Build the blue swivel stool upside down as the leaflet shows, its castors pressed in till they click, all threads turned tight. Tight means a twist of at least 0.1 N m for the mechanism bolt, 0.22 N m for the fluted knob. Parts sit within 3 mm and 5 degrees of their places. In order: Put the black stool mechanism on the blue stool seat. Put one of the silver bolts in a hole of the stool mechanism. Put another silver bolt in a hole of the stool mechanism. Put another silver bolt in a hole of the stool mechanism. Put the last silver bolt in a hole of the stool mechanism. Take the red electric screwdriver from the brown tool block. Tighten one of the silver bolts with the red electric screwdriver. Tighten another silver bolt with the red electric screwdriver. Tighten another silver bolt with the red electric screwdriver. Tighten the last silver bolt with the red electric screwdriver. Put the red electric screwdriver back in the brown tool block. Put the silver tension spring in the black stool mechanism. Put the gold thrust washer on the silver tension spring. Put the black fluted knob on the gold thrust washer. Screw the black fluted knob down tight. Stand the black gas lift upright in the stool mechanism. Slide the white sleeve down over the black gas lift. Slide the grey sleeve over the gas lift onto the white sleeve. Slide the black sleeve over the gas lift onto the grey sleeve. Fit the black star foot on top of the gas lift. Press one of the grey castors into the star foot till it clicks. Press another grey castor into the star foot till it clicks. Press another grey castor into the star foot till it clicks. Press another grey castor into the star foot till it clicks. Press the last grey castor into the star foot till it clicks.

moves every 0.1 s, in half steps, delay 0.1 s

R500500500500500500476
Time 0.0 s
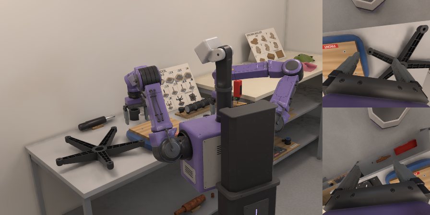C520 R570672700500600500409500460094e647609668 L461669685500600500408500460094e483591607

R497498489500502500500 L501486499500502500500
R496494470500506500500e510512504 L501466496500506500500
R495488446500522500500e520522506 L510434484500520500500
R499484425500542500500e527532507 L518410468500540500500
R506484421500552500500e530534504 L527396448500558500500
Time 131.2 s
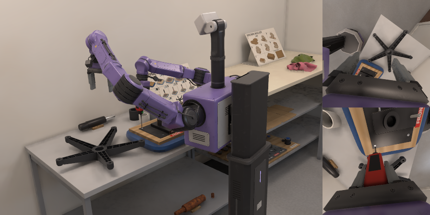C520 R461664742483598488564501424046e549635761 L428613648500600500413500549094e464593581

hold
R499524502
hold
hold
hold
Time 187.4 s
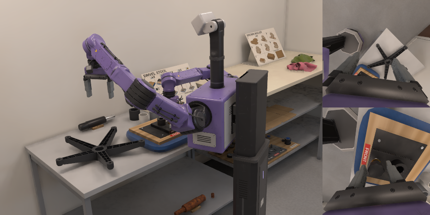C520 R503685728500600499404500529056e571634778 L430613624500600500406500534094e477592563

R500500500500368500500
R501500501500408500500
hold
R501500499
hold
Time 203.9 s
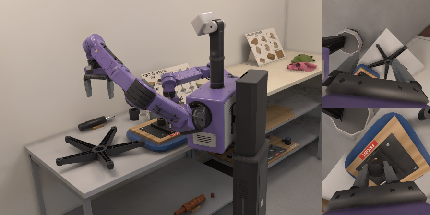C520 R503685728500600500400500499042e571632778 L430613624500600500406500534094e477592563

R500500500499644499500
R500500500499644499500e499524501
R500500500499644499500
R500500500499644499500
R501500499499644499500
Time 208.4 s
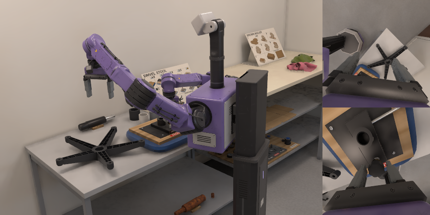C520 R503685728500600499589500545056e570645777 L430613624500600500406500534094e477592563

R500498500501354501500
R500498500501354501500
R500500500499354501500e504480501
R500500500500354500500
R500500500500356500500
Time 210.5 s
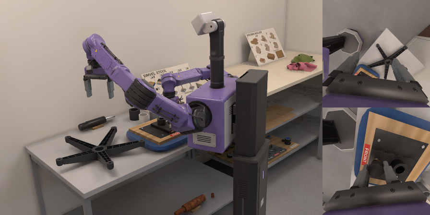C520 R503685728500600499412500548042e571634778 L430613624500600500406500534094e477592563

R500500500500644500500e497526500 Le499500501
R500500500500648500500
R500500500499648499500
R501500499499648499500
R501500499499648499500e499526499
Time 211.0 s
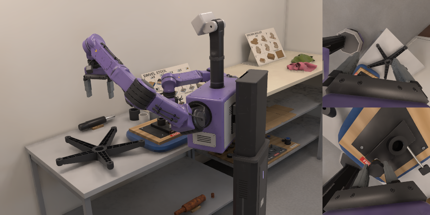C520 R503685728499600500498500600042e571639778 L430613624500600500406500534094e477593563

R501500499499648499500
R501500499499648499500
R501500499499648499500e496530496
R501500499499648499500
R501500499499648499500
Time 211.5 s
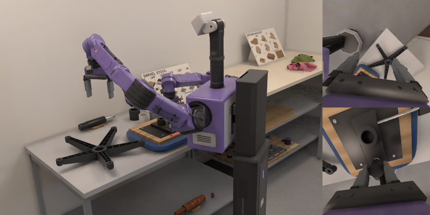C520 R503686728500600500588500548042e570644777 L430613624500600500406500534094e477593563

R501500499497650500500
R500500497497650500500e494536492
R500500497497648500500
R500500497497648500500
R500500497497642500500
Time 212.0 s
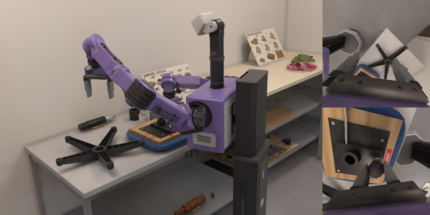C520 R503686728500600500583500444042e569651776 L430613624500600500406500534094e477593563

R499500499500616500500
R499500499500586500500
R499500499499566501500e497524492
R499500499499560501500
R499500499499558501500
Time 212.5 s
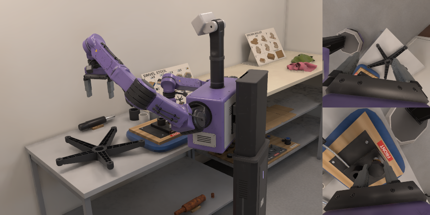C520 R503686728500600500523500403042e568656775 L430613624500600500406500534094e477593563

R499500499499554501500
R499500499500538500500
hold
hold
hold
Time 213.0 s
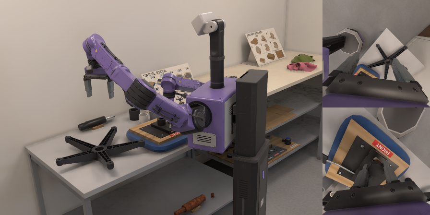C520 R503686728500600500496500400042e568659774 L430613624500600500406500534094e477593563

hold
R500500500500502500500
R500500500500500500514
hold
hold
R500500500
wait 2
R500480500
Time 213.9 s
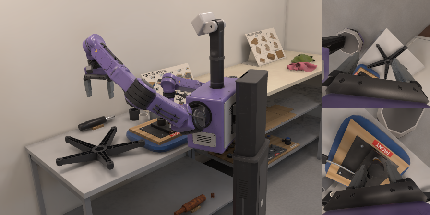C520 R503686728500600500496500400056e568659774 L430613624500600500406500534094e477593563

R501458501500498500500
R508432515500496500500
R516422530500492500500
R520432543500490500500
R523452546500488500500
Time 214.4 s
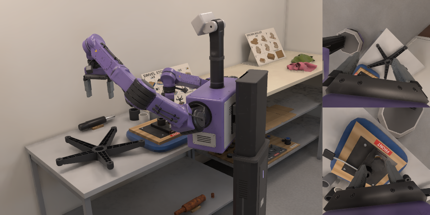C520 R504676730500600500498500400056e568653775 L430613624500600500406500534094e477593563

R517474532
hold
R502498504500498500500
R500500500
hold
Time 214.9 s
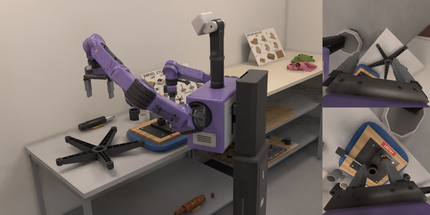C520 R507670736500600500503500400056e573648777 L430613624500600500406500534094e477593563

hold
B501500505
B502500515
B504500528
B505500539
R497500497 L499500496 B507500548
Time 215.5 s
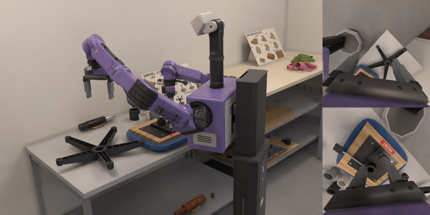C520 R503670735499600500507500400056e567648778 L430613619500600500405500530094e479593560

B508500557
L500500497 B509501565
B510501572
R499498498 L502500496 B511501577
B511501580
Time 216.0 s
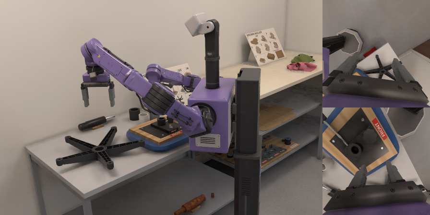C520 R484670722499600500526500403056e535649776 L434613595500600500401500512094e495593545

B511501583
B511501584
B511501583
B511501579
L500500500 B511501575
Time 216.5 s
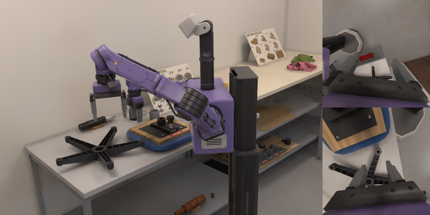C520 R457670694500600500555500417056e492648763 L451613557500600500402500480094e522593530

B510501570
B509501563
B507501554
L500500502 B506501544
B505500535
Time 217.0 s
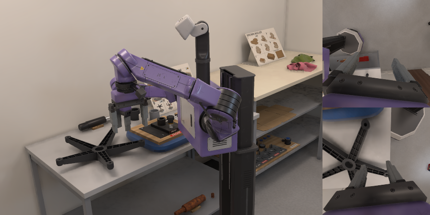C520 R444670667500600500574500432056e461648743 L470613533500600500410500457094e546593524

R500500504 B503500524
L498500502 B501500513
R502500504 L498498504
hold
hold
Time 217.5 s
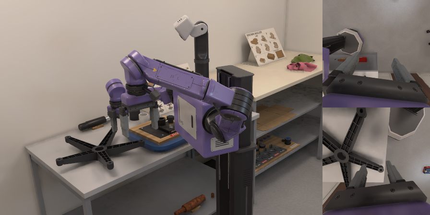C520 R441670659500600500578500438056e453648735 L478613527500600500413500450094e554593524

hold
hold
R500500500
hold
hold
R498480506500498500508
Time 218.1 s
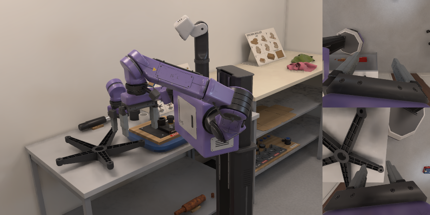C520 R442670659500600500578500438056e453648736 L477613527500600500413500450094e554592524

R493460518500496500500e504460514
R480444549500486500500e523440545
R465444581502476502500e544428569
R454456607502458502500e563436582 Le500498500
R450470620504444502500
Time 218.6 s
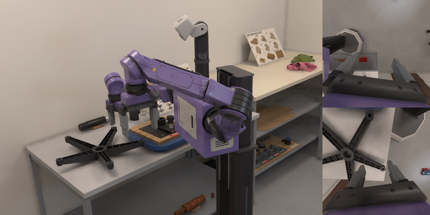C520 R439663666499600500583501444064e456640741 L477613527500600500413500450094e554592524

R448486622506432502500
R448494622506426502500
R450502620508422502500
R450506620508422500500
R450510620508422500500
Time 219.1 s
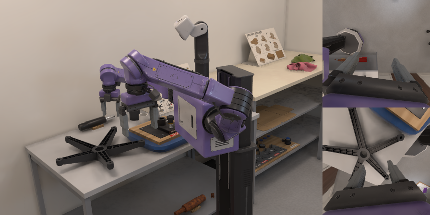C520 R428659691497600502599503488064e472633756 L477613527500600500413500450094e554592524

R448514618508422500500
R448516618510422500500
R448518618510422500500
R450522618510422500500
R450524618510422500500
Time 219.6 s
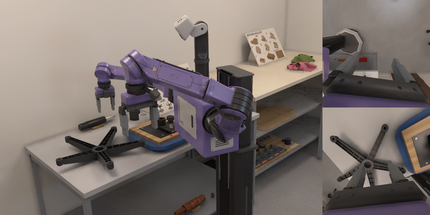C520 R418661714496600505592502539064e482634763 L477613527500600500413500450094e554592524

R450528618512422500500
R448530618512422498500
R448532618512422498500
R448532616512422496500
R450536614512424496500
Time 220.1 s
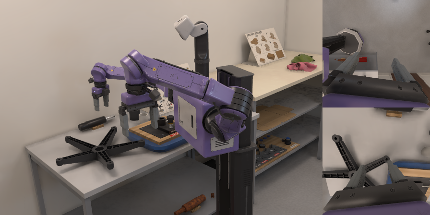C520 R406667741492599508551497586064e487635765 L477613527500600500413500450094e554592524

R450538614514424496500
R450540612514422496500
R450544612514422496500
R450546610514422494500
R452552610514424494500
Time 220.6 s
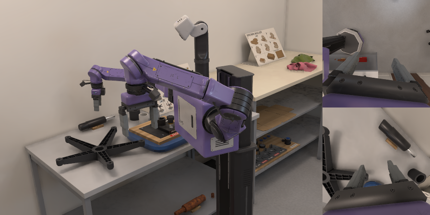C520 R396675766490599511497488599064e484635764 L477613527500600500413500450094e554592524

R452558608514426494500
R452566606514430494500
R453576600512440496500e431520456 Le498500500
R457584591510454496500
R470584567508470498500
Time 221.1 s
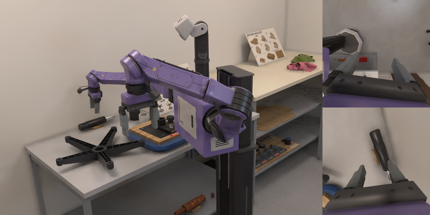C520 R386688789488598514447482583064e474636758 L477613527500600500413500450094e554592524

R481572539
R491546518
R496522506502498500500
R498508500
hold
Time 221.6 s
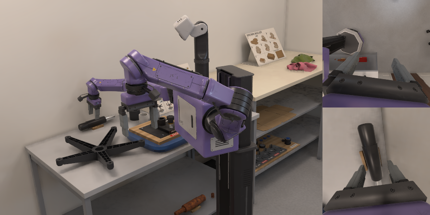C520 R382701798487598516437480575064e463641749 L477613527500600500413500450094e554593524

R498502498
hold
hold
hold
hold
R500520500
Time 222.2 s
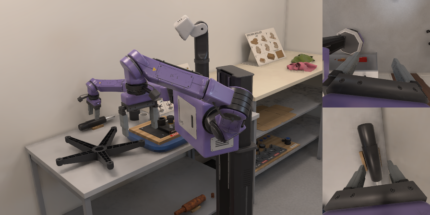C520 R382701798487598516436479574064e462642748 L477613527500600500413500450094e554593524

R500542498
R500560498
R500560500
R500544500500500502500
R500522500
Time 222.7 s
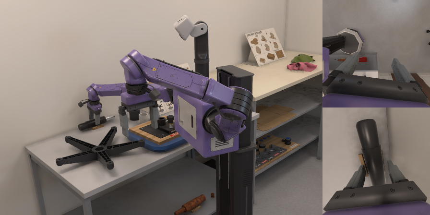C520 R382711798487598516436480574064e460645745 L477613527500600500413500450094e554593524

R500506500
hold
hold
R500500500500500500460
R500500500500500500460
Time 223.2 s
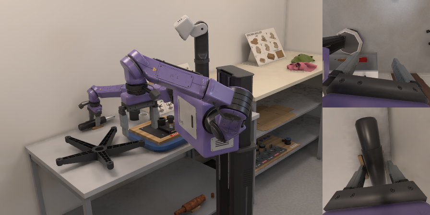C520 R382712798486598516436479574058e460647745 L477613527500600500413500450094e554593524

R500500500500500500460
R502500500500500500490
R500500500500500500490
R502500500500500500490
hold
